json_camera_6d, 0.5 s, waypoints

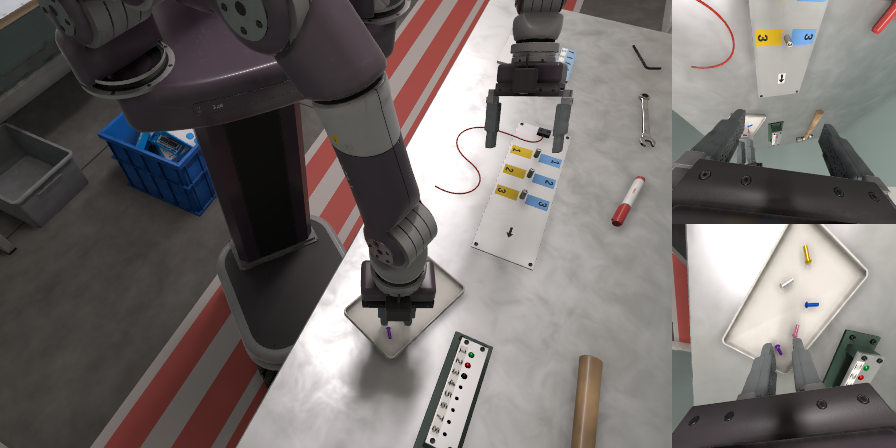R 91 136 690, 9 57 82, 100 -1 -10, 24. L 308 -134 751, -1 96 27, 81 17 -56, 94. Camera 691, -1 -58 -82
{"right": {"position": [0.091, 0.136, 0.690], "rotation": [0.047, -0.820, 0.571, 0.995, -0.011, -0.099], "gripper": 0.024}, "left": {"position": [0.308, -0.134, 0.751], "rotation": [0.579, -0.216, 0.786, 0.815, 0.165, -0.555], "gripper": 0.094}}

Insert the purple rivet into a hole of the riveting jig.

{"right": {"position": [0.081, 0.139, 0.702], "rotation": [-0.118, -0.809, 0.576, 0.993, -0.098, 0.065], "gripper": 0.024}, "left": {"position": [0.308, -0.134, 0.750], "rotation": [0.579, -0.216, 0.786, 0.815, 0.166, -0.555], "gripper": 0.094}}
